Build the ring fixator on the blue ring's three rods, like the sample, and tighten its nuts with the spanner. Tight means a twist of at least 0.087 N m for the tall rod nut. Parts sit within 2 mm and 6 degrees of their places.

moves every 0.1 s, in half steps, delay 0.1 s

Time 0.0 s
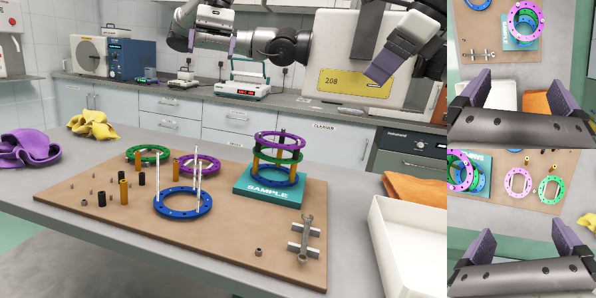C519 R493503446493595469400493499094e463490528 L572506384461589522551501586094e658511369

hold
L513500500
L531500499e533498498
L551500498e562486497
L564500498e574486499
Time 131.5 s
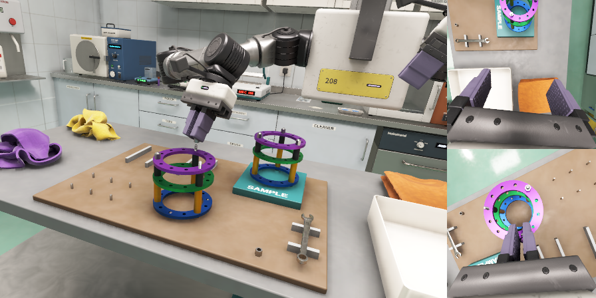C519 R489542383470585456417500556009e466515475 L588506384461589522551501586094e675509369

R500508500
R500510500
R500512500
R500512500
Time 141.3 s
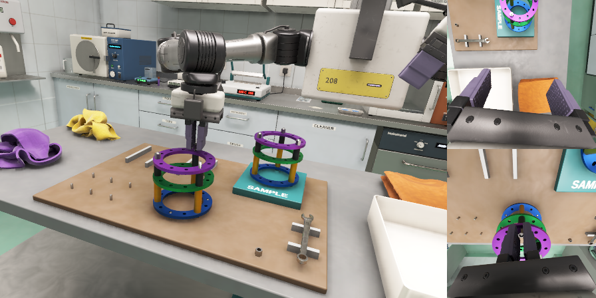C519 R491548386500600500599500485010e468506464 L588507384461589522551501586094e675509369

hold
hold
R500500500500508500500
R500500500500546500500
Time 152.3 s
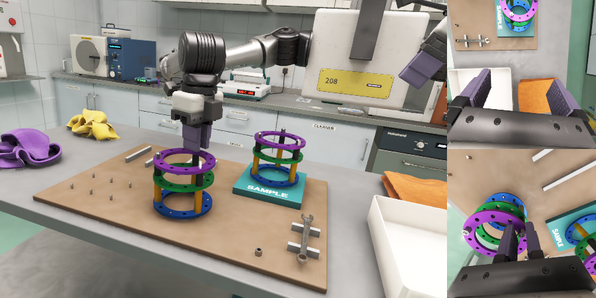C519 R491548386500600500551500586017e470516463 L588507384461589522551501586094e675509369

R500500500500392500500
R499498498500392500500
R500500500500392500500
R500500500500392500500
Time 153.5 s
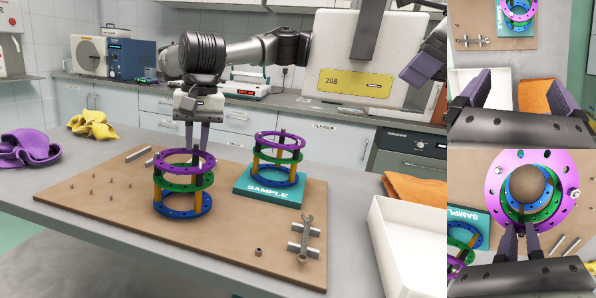C519 R491548386500600500404500471017e469511464 L588507384461589522551501586094e675509369

R500500500500392500500
R500500500502392499500
R500500500502392499500
R500500500500392500500
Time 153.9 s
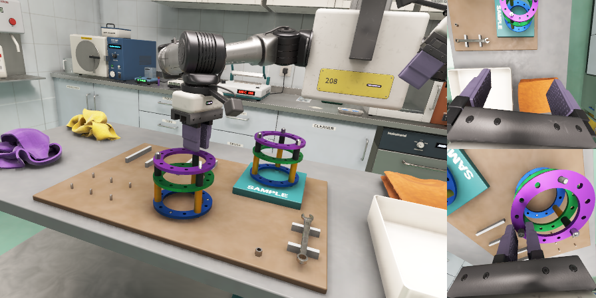C519 R491548386500600501455500411017e469510464 L588507384461589522551501586094e675509369

R500500500500392500500
R500500500500392500500
R500500500502392499500
R500500500502392499500
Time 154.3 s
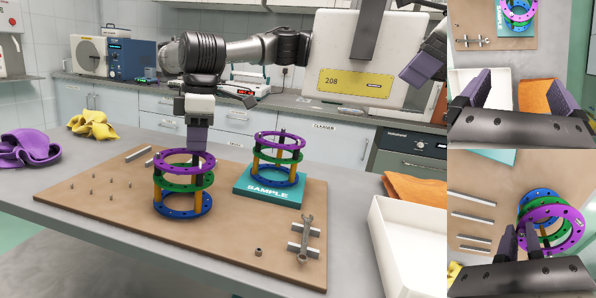C519 R491548386500600500533500406017e468508464 L588507384461589522551501586094e675509369

R500500500499392498500
R500500500499392498500e496486502
R498500501500392500500
R499498498500416500500
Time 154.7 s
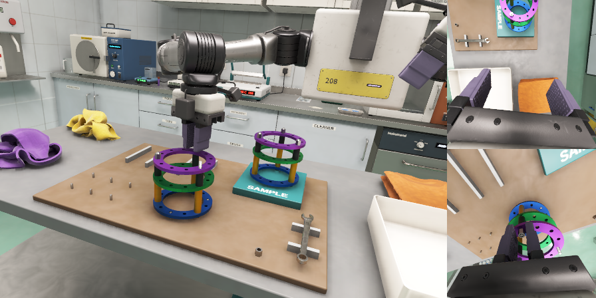C519 R491548386500600500591500458017e468506464 L588507384461589522551501586094e675510369

R502500499500458500500
hold
hold
hold
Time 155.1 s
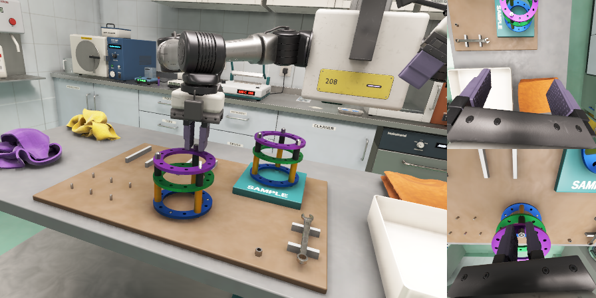C519 R491548386500600500599500486017e468506464 L588506384461589522551501586094e675509369

hold
R499500503500500500497
R499500503500500500496
R500500500
R502500499500500500497
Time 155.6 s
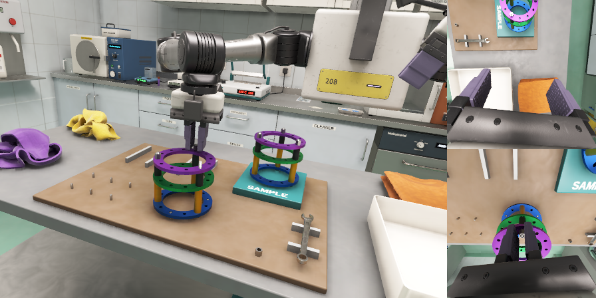C519 R491548386500600500599500486013e468506464 L588507384461589522551501586094e675510369

hold
R498500501500500500497
hold
hold
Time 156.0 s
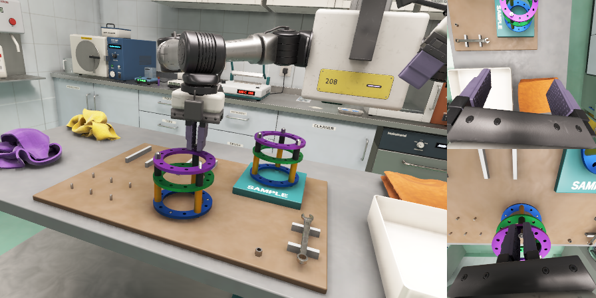C519 R491548386500600500599500486009e468506464 L588507384461589522551501586094e675510369

R500500500500508500500
R500500500500546500500
R500500500500584500500
R500500500500604500500
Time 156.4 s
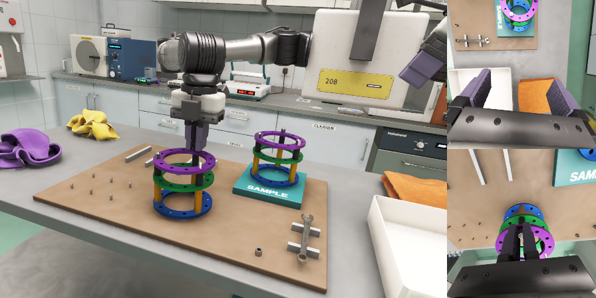C519 R491548386500600500589500455009e468507464 L588507384461589522551501586094e675510369

R498500501500608500500
R498500501500608500500
R498500501501608502500
R498500501501608502500
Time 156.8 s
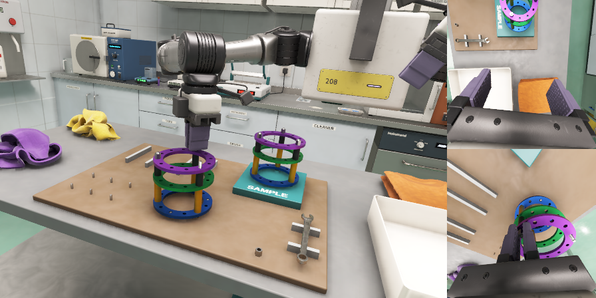C519 R491548386500600500529500404009e468508464 L588507384461589522551501586094e675510369

R498500501500608500500
R498500501500608500500
R498500501500608500500
R498500501501608502500
